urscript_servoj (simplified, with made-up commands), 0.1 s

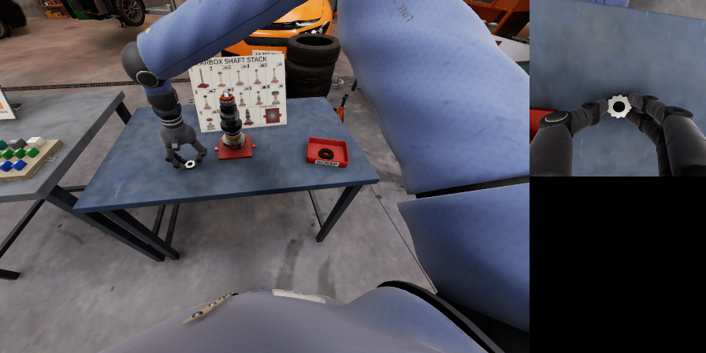R joints 115 -5 -112 98 -60 21 98, 634 256 23, -1 3 -100, -10 99 3, 29, tips 0 -27 176, 15 26 177, -15 25 177. Torso joints 495. Base. Camera 132 -6 526, 63 -4 -77, -6 -100 0
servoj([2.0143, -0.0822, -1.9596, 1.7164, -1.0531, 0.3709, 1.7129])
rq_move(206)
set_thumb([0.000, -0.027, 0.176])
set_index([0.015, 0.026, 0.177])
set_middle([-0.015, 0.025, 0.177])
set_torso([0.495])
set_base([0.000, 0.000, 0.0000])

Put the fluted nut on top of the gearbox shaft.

servoj([2.0368, -0.0719, -1.9436, 1.7204, -1.0582, 0.3933, 1.7133])
rq_move(231)
set_thumb([0.000, -0.003, 0.167])
set_index([0.015, 0.008, 0.172])
set_middle([-0.015, 0.007, 0.172])
